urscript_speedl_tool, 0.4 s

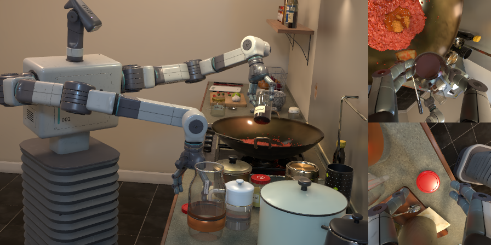R 48 643 1504, 0 100 0, -81 -1 58, 82, tips 0 -50 145, 12 49 147, -12 49 147. L 333 416 1925, 19 85 -49, 63 -49 -61, 57, tips 0 37 145, 12 -36 146, -12 -37 147. Camera 701, 1 26 97, 100 -4 0

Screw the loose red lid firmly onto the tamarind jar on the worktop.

speedl(in_tool([-0.003, -0.006, 0.086, 0.00, 0.00, 0.00]), a=5) # right
rq_move(89) # right
set_thumb([0.000, 0.000, 0.000]) # right
set_index([0.000, 0.000, 0.000]) # right
set_middle([0.000, 0.000, 0.000]) # right
speedl(in_tool([0.009, -0.014, 0.021, -0.24, -0.33, -0.15]), a=5) # left
rq_move(169) # left
set_thumb([0.000, 0.000, 0.000]) # left
set_index([0.000, 0.000, 0.000]) # left
set_middle([0.000, 0.000, 0.000]) # left
